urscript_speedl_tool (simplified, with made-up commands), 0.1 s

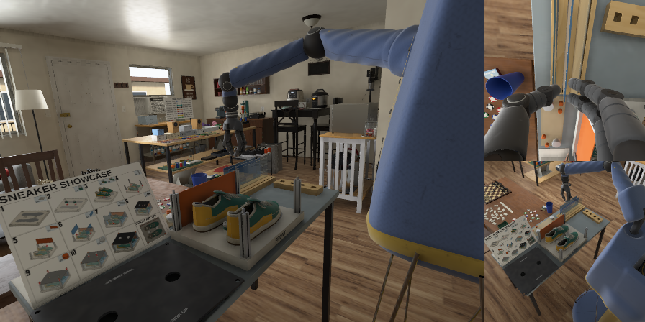R -47 262 1321, 4 100 -4, 81 -5 -59, 12, tips 0 -18 176, 15 16 178, -15 16 177. Base. Camera 476, -1 23 97, 100 4 0

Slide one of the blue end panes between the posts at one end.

speedl(in_tool([0.197, -0.066, 0.030, 0.00, 0.00, 0.00]), a=5)
rq_move(236)
set_thumb([0.000, 0.000, 0.000])
set_index([0.000, 0.000, 0.000])
set_middle([0.000, 0.000, 0.000])
set_base([0.000, 0.000, 0.00])
